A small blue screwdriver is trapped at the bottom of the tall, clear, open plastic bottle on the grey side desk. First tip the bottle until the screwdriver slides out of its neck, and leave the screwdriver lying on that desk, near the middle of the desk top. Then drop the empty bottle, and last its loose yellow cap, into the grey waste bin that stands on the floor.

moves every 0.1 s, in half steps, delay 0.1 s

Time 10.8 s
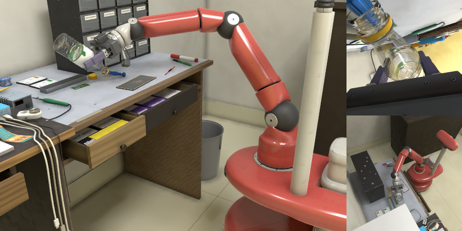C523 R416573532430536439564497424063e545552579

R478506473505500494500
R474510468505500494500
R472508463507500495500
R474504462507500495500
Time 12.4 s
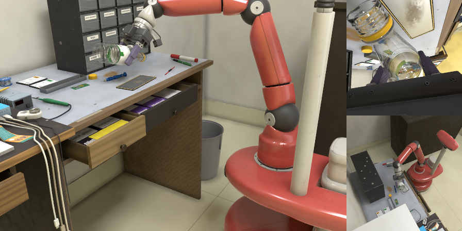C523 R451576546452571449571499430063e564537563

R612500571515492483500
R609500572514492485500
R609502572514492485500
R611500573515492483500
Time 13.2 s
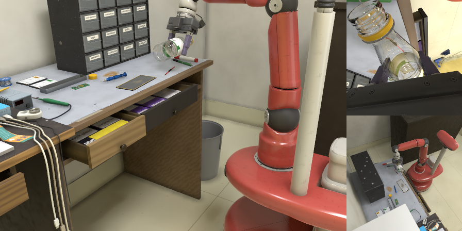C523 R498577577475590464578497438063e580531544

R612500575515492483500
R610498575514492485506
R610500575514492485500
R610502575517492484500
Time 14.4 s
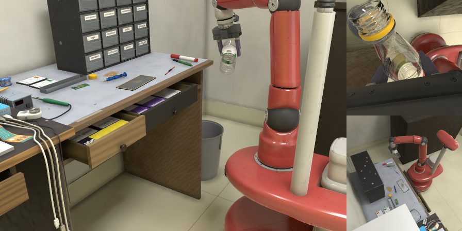C523 R556595630523597504589481458063e583531549

R550574595528474472500e509510552
R549574597527474473500
R550572595527476473506
R544568590524476474500
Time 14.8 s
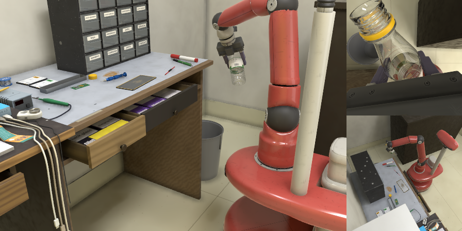C523 R567611650540588528590469469062e585533560

R537558577521478477500
R529546562518484482500
R519530541513488489500
R510518525508492493500
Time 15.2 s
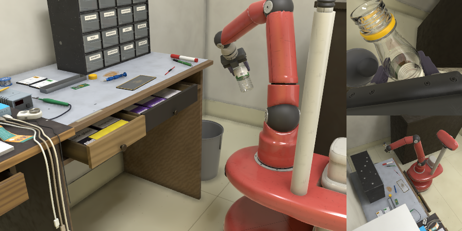C523 R575623666548575545588459476062e585537572

R503506511
R501502503
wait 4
R499498497
hold
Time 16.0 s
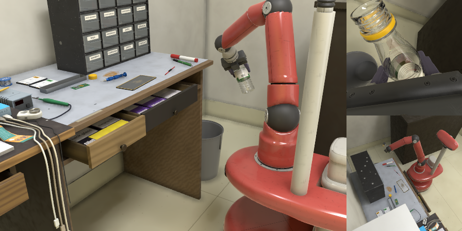C523 R576625668548573548588458477062e585538574

R499498497
hold
hold
R492510503499496502500
R482524509500492504500
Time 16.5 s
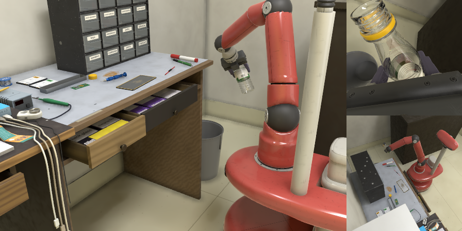C523 R575625668548573548588458477062e585538574

R465546516498488508500
R450564524495482513500
R434582531495476518500e503534560
R425592536494472520500
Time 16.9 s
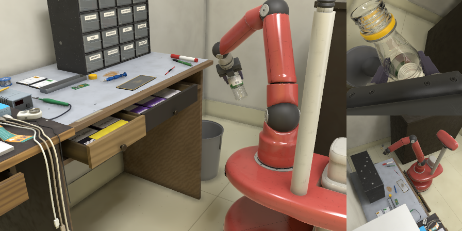C523 R566637673537578551593464488062e585541581

R423598537494472521500
R421598536494472521500
R423596537496472521500
R424594535496472521500e499568572
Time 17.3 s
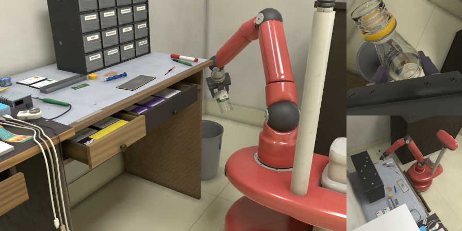C523 R549659681514584552597478510062e584552596

R430594531494474520500
R439594527495478518500
R451592522497482514500
R462592517499486511500
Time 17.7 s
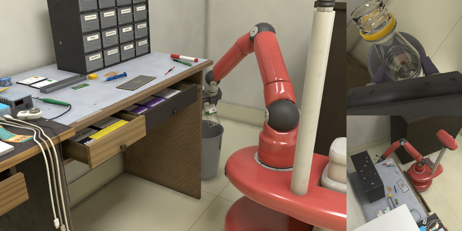C523 R535680687493587549596492527062e583567611

R473590513499488506500e483572541
R475588510499490506500e485574537
R482580509499494506500e486568531
R483568507500494504500e487560525
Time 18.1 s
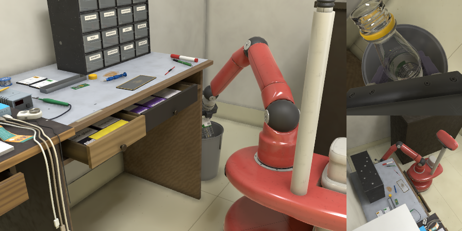C523 R529701690484587547594498535062e580583620

R489546503501496503500
R495526502501498503538
R499510502
R500502500
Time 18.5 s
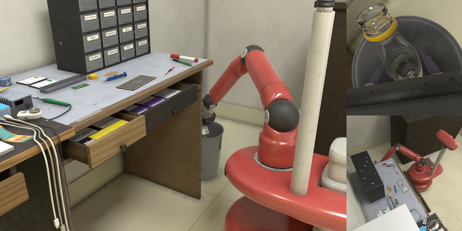C523 R526710691481587546593500538073e578592624

hold
hold
hold
hold
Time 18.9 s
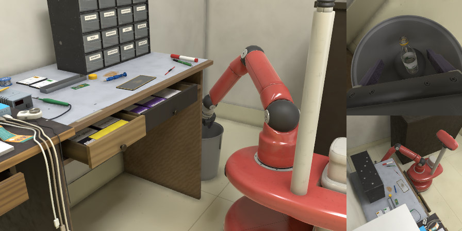C523 R526710691481587546593500538100e578593624

hold
R501488498
R500478496499502502500
R502460492499506502500
R503440490500508504500
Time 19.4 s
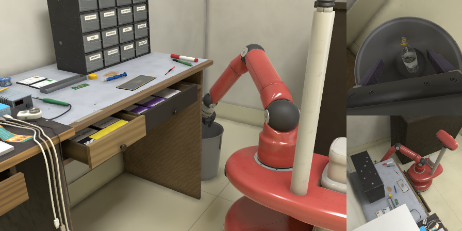C523 R526707691481587546593501537100e578591623

R503418486499510506500e519442476
R503404481499514506500e525434468
R502390479498516508500
R502382479498516508500
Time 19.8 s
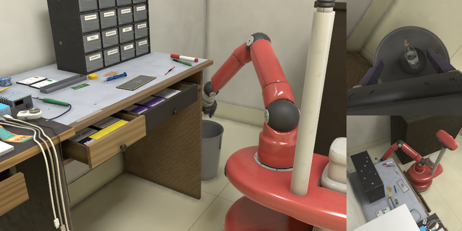C523 R527689688481586548596505528100e582579618

R504376479496516507500
R504376479495516509500
R505378478497516510500e537442449
R501378476498516508497e531448448
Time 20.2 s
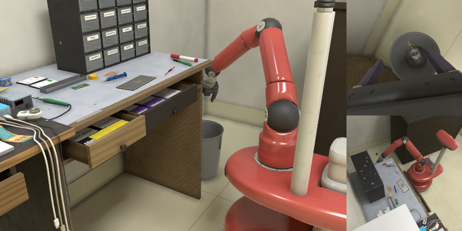C523 R528662683482586548598512516100e588562606

R498380474497518510500e523450447
R493384470495522511496e515452445
R488388462494526512500e504456444
R478390455493528514492
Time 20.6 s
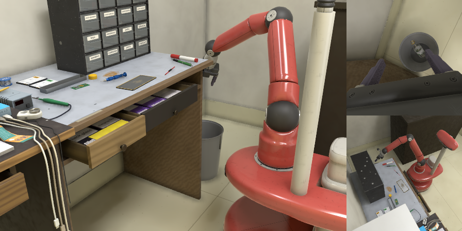C523 R527636677482586548598520500093e593551594

R472392450491532518500
R468396445488534519492
R463398441488536519500
R460400437488538519492
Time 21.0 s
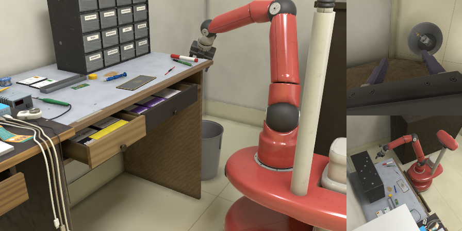C523 R520613666483587546591532474077e591542581

R460400437488538519500
R462400438488538519492
R461400440487538520500
R460402439487536520494
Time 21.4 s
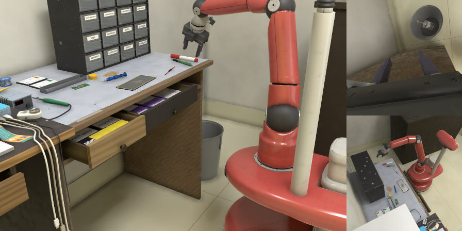C523 R512591652483589543574540446061e586536568

R459408436488536519500
R454420432488536519496e482496486
R447438428488536519500
R442456425486534518500
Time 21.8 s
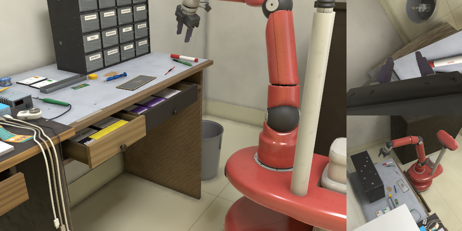C523 R501573637481590540550544425051e581534562

R432474418486532518500
R425490414486532518500
R421500410485530517500
R419506409485530517500
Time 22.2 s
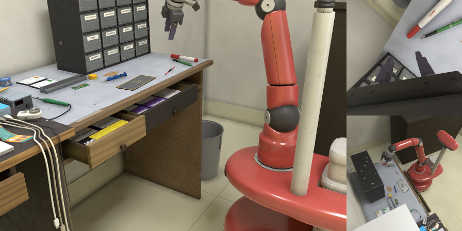C523 R486568619479591536524540412051e576534561

R419508409485530517500
R417510408485530520500
R419510409485530520500e450514510
R419508409485530517500
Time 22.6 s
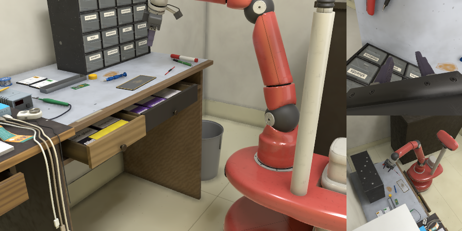C523 R467570599474592531498532405051e566536562

R418508411485530517500
R419508409485530517500
R419508409485532520500
R418508411485530520500
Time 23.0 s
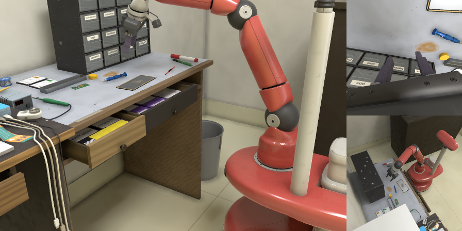C523 R449572579470592527473519406051e553541562

R424506416486528518500
R433506425488526514500
R445504436489520512500
R458502451490516511500
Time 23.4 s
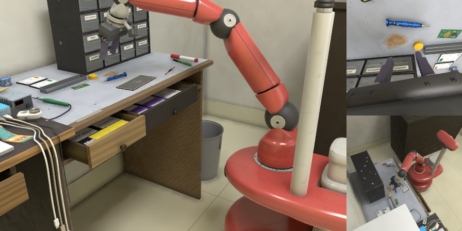C523 R432574561465590525452506412051e537547556

R473500470494512508500
R485500481
R493498492499502502500
hold
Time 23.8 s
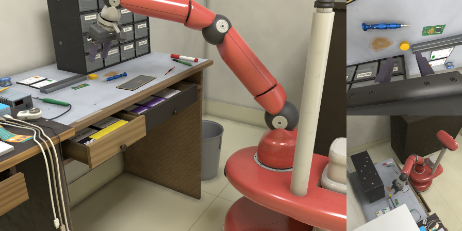C523 R426575554463590524446500416051e530551551

hold
hold
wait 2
R504498502e498504508
R505498503
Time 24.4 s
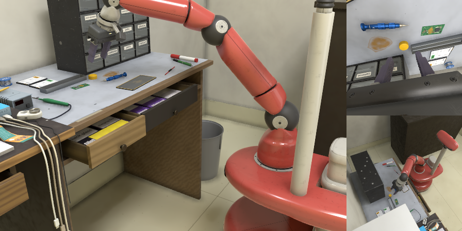C523 R426575554463590524446500416051e530551551

hold
hold
hold
R501502503501494503500
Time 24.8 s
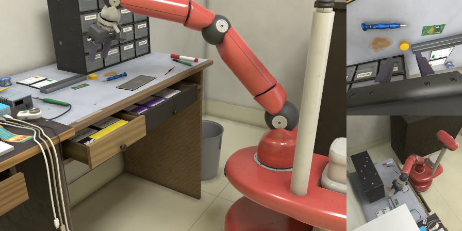C523 R426575554463590524446500416051e530551552

R500506504501488503500
R500512509502478505500
R497520510503470508497
R494528512503470508500
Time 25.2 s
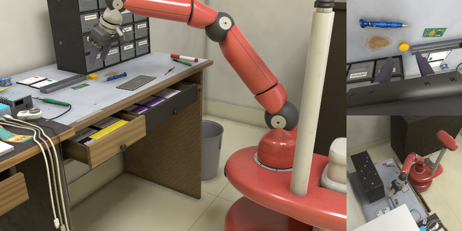C523 R426577556457588520456500410051e533549555

R487538511504472506496
R481542511503482504500
R480540508501490503497
R481534506
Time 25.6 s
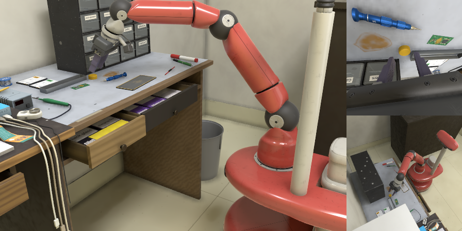C523 R422586558451586514472500404042e537548561

R486524506499500502495
R492514503
R499506502500500500495
hold
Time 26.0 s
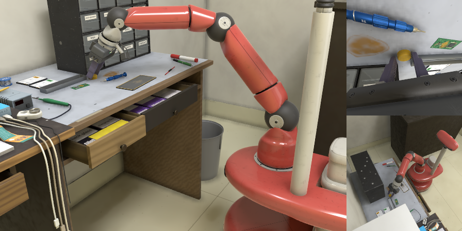C523 R419591559450586514473500404032e535551562

R502498501500500500495
hold
R502498501500500500495
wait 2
R504492500
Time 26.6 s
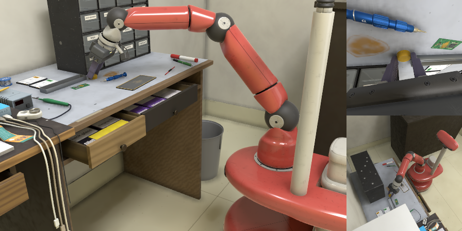C523 R419591559451586514473500404031e534551562

R507482499
R513468502
R520458508497502501500
R531452523497504501500
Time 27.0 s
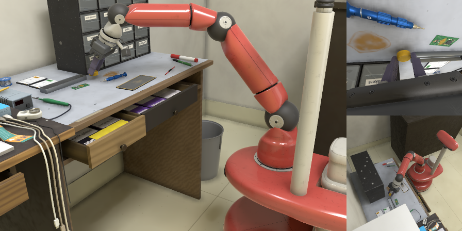C523 R421587559451586514473500404031e535550562

R543454538495506502500e535484516
R554464557493508501500e550480526
R563476575492510503500e561476527
R569486589489510503500
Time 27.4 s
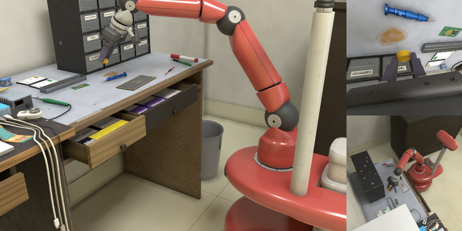C523 R430578569450586512468495405031e544546565

R574496597489512503500
R575500599489514503500
R575498599489512503500
R574498601487512503500e554496526
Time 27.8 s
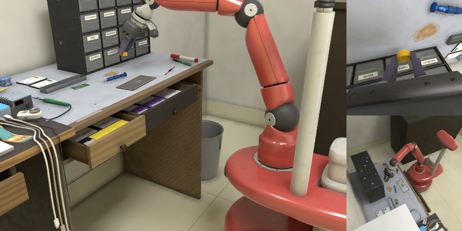C523 R446578590449585510460487409031e560540569

R574498601487514503500e549500527
R575500599490514502500e545500526
R575498599490512502500
R575498599489512503500
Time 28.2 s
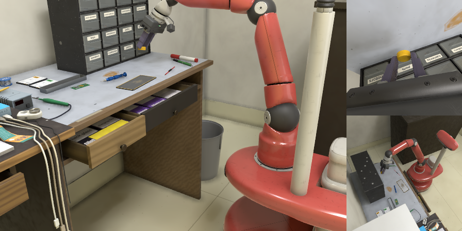C523 R462578612448585508452478415031e572539574

R574500601489514503500
R572500600489514503500
R573502598489514503500
R571512593491512500500e526524541
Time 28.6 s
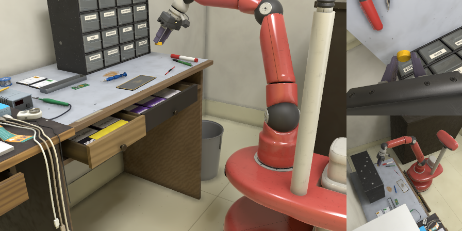C523 R478578634446584506444470423031e579541580

R568526587495512497500e524524541
R563546579498512495500
R559562569502510492500
R555580560506510488500
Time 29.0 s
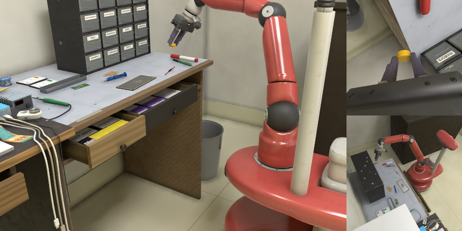C523 R493586653449586508437469429031e585546588

R550594555509510487500
R550600552510508485500
R550604551511508483500
R549604550511508483500e501520525
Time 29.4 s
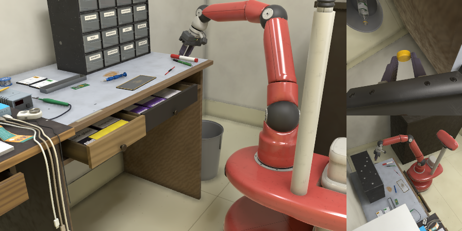C523 R504607666459590516430480432031e587549592

R547604549510508485500e499524529
R548604547510508485500e494524529
R544604541510508485500e491524527
R539608534508510488500e488526528
